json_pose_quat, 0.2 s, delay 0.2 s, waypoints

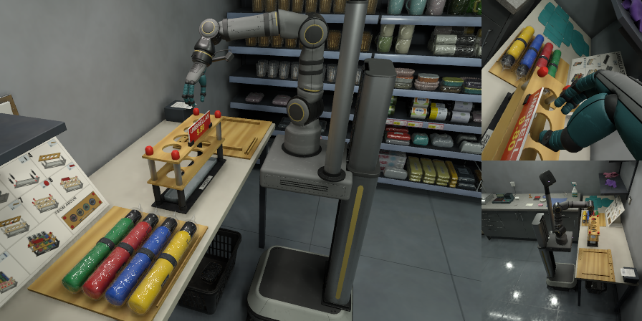R 379 200 1171, 0 -1 -100, 29 96 -1, 34, tips 13 16 104, 17 63 105, 3 63 105. Base. Camera -46 1093 1524, 26 -82 -51, -96 -29 -2
{"arm": {"position": [0.379, 0.200, 1.171], "rotation": [0.001, -0.149, -0.989, 0.004], "gripper": 0.034, "thumb": [0.013, 0.016, 0.104], "index": [0.017, 0.063, 0.105], "middle": [0.003, 0.063, 0.105]}, "base": [0.000, 0.000, 0.000]}

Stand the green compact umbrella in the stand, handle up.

{"arm": {"position": [0.380, 0.203, 1.173], "rotation": [-0.003, -0.321, -0.947, 0.001], "thumb": [0.013, 0.016, 0.105]}}
